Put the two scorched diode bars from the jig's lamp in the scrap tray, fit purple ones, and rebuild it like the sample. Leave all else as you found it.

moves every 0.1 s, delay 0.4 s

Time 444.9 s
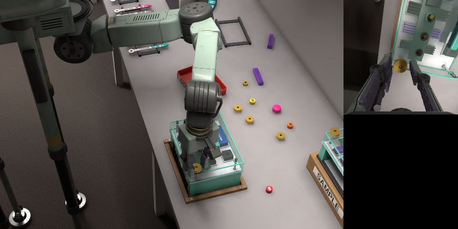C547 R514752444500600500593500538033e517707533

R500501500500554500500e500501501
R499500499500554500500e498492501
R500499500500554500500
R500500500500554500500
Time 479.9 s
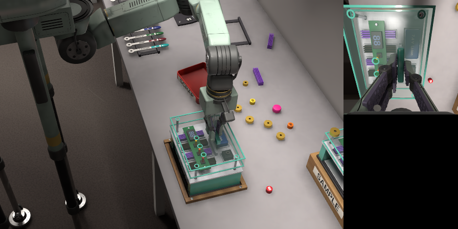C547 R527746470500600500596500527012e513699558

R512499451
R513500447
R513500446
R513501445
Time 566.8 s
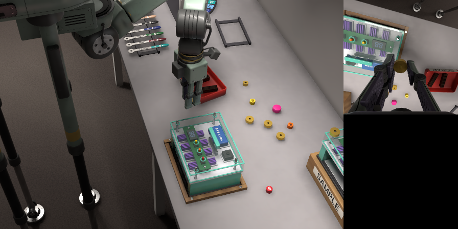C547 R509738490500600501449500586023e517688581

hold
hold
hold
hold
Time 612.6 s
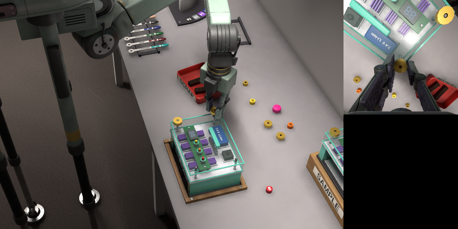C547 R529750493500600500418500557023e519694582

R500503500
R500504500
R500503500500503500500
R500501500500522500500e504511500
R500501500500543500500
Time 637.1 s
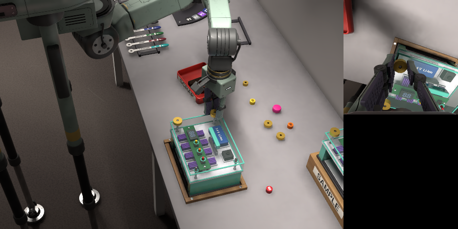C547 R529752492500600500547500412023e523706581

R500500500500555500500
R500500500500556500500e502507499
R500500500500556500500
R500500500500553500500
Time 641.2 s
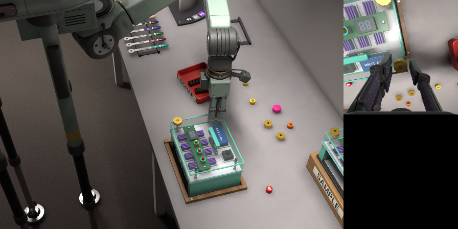C547 R529752493500600500484500599033e519695582

R500500500500467500500e495489499
R500500500500488500500
hold
R500499500500500500484
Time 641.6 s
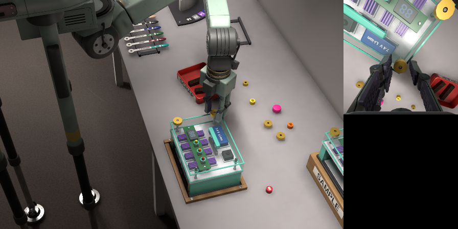C547 R529753493500600500417500556033e518693582

hold
R500500500
hold
hold
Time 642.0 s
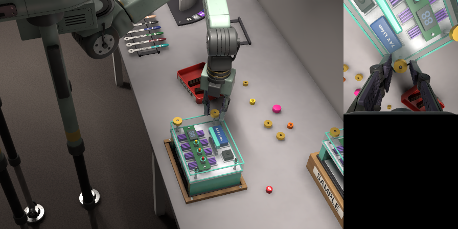C547 R529753493500600500405500530033e517690582

hold
hold
R500500500500500500490
R500500500500504500500
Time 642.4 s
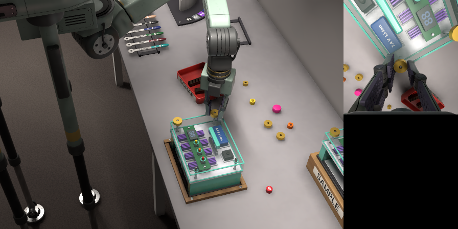C547 R529752492500600500405500530024e517690582

R500500500500523500500
R500500500500544500500
R500500501500554500500
R500500501500555500500e509524500
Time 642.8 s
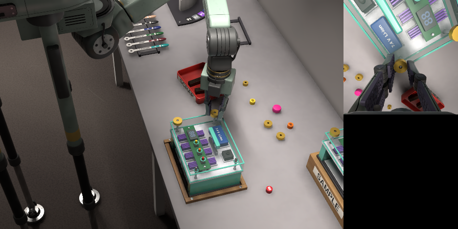C547 R529752492500600500405500530023e517690582

R500500500500555500500
R500500500500556500500
R501500500500555500500
R501500500500555500500
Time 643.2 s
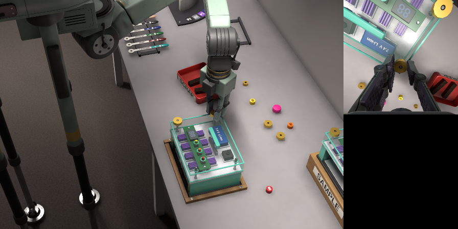C547 R529752493500600500434500575023e519695582

R501500500500556500500e501504500
R501500500500556500500
R501500499500555500500e501503500
R501500499500555500500e499496500
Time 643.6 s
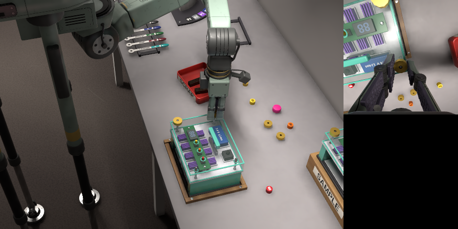C547 R529752493500600500509500600023e522704582

R501500499500556500500
R500500499500555500500e500499500
R500500499500555500500e500497499
R500500499500556500500
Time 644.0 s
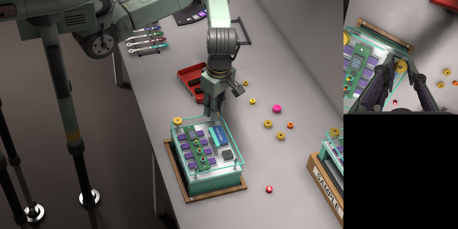C547 R529753493500600500579500561023e523707582

R500500499500556500500e500499499
R500500499500556500500e499496500
R500500499500556500500e501502498
R499500499500556500500e500498499
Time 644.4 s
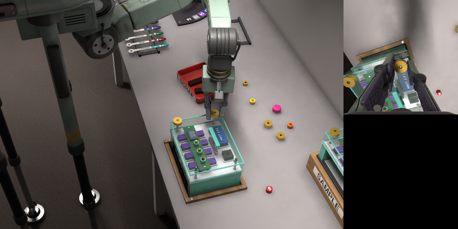C547 R529753493500600500599500484023e523706582

R499500499500555500500
R499500499500556500500e499495499
R499500499500556500500e499496500
R499500500500558500500e500501500
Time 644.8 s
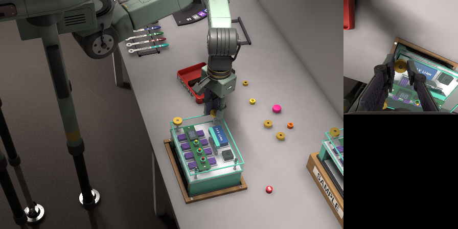C547 R529753493500600500554500416023e523707581

R499500500500558500500e500500500
R500501500500557500500
R500500499500557500500e503508497
R500500499500553500500
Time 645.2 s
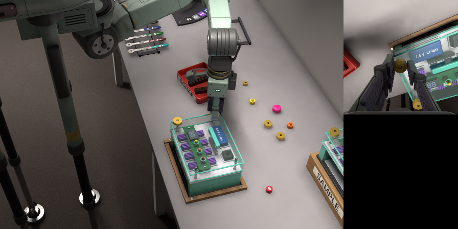C547 R529753492500600500477500403024e523705581

R500500498500536500500
hold
hold
hold
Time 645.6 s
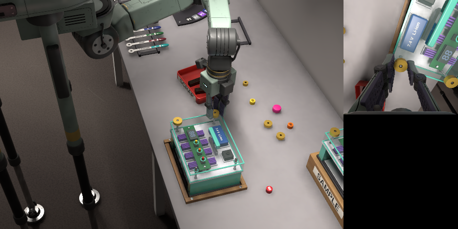C547 R529753493500600500413500450023e523708581

hold
hold
hold
R500500500500501500510
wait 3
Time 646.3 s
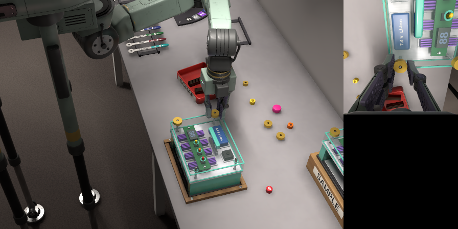C547 R529753492500600501402500479023e524710580

R500500500500488500500
R500500500500467500500
R500500500500451500500
R500500500499446500500
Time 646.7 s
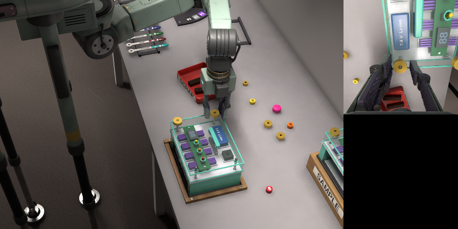C547 R529753492500600501402500480033e524710580

R500500500500445500500
R500500500500447500500
R501500500500445500500
R500500500500446500500
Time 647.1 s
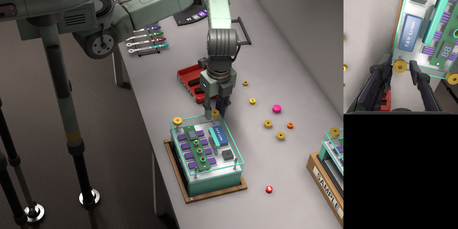C547 R529753492500600500418500443033e523706581

R501500500500446500500
R500500500500445500500e498495501
R500500500500446500500
R500500500500446500500e500501501
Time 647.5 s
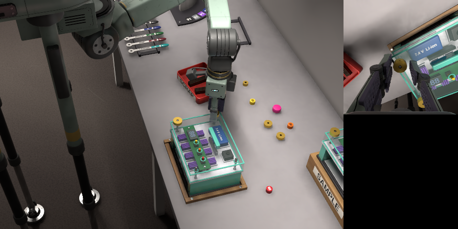C547 R529753492500600500486500401033e520699582

R501500501500445499500e500501501
R500500500500446500500e500501501
R500500500500447500500e500500500
R500500500500445500500e498496500
